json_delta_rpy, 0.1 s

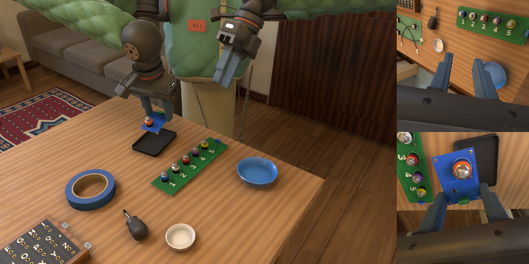R 618 -128 119, -18 7 -98, -38 -93 0, 49. L 647 31 230, 43 -39 -81, -61 54 -58, 30. Camera 1310 -2 556, -81 -3 -58, -3 100 -1

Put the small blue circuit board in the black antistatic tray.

{"right": {"position": {"x": -11.7, "y": -3.0, "z": -13.3}, "rotation": {"roll": -0.9, "pitch": -2.2, "yaw": -0.6}, "grip": 0.36}, "left": {"position": {"x": -2.1, "y": 10.2, "z": 2.9}, "rotation": {"roll": 1.1, "pitch": 1.3, "yaw": -2.4}}}
